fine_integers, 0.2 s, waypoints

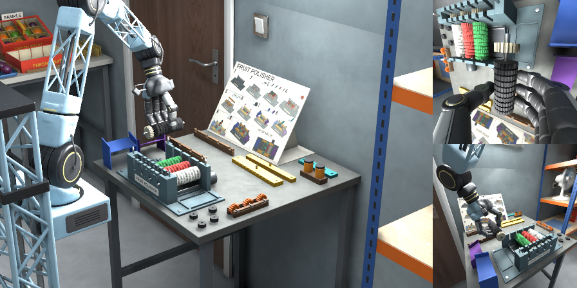R 577 156 151, -1 -43 -90, 4 90 -43, 39, tips 0 -32 176, 30 30 178, 0 30 178, -30 31 178. Base. Camera -761 -1802 1104, 57 72 -40, 78 -62 0
57673,15551,15119,-639,-30631,6854,3872,0,-3153,17552,3034,3025,17789,0,3049,17782,-3034,3077,17785,0,0,0

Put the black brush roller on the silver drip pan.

52547,12245,16570,-581,-29983,8833,2375,0,-1429,17016,3034,1882,17491,0,1911,17488,-3034,1941,17491,-3,0,4
